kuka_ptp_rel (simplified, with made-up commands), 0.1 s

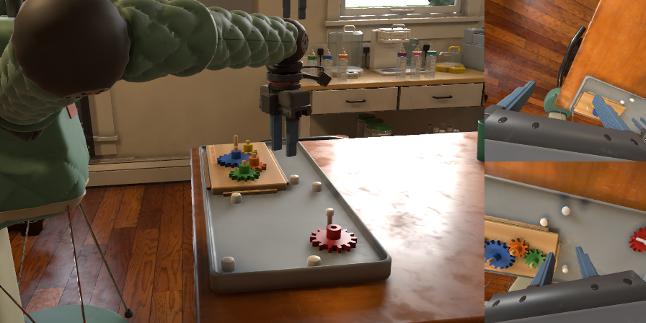R joints -36 109 42 126 105 -84 32, 580 -401 128, 0 1 -100, 27 -96 -1, 40. L joints 118 31 -92 88 -67 103 -121, 786 87 367, 0 0 -100, 0 -100 0, 110. Torso joints 444. Camera 253 -1308 420, 24 92 -32, 96 -26 -3

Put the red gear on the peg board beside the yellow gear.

R: PTP_REL {A1 1.00, A2 -2.27, A3 -0.86, A4 -1.08, A5 -1.17, A6 -1.53, A7 -6.10}
